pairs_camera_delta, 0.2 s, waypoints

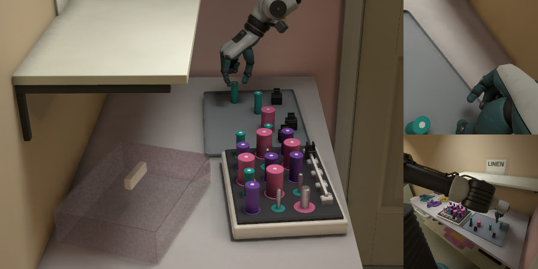R 95 -146 1826, 2 88 48, -93 19 -30, 17, tips 15 24 124, 15 68 125, 6 43 74, -10 40 66, -21 39 60. Base. Camera 826, -3 -88 -47

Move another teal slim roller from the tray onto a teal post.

position x=-5 y=-17 z=+32 rotation rx=-0.1 ry=+2.0 rz=+1.0 grip=+1 thumb thumb_x=+0 thumb_y=+0 thumb_z=+0 index index_x=+0 index_y=+0 index_z=+0 middle middle_x=+0 middle_y=+0 middle_z=-1 ring ring_x=+0 ring_y=+0 ring_z=+0 little little_x=+1 little_y=+0 little_z=-1 | base forward=+0 left=+0 turn_left=+0.0
